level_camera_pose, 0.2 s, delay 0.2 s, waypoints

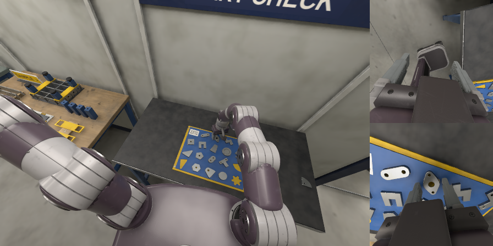R 219 847 513, 0 100 1, 98 0 22, 47. L -427 688 210, 0 100 0, 65 0 76, 94. Base. Camera 882, 0 80 60, 100 0 0
R555712378500600501598500522047 L393672302500600500565500576094 B500500500

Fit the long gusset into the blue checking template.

R562705365500600501598500522076
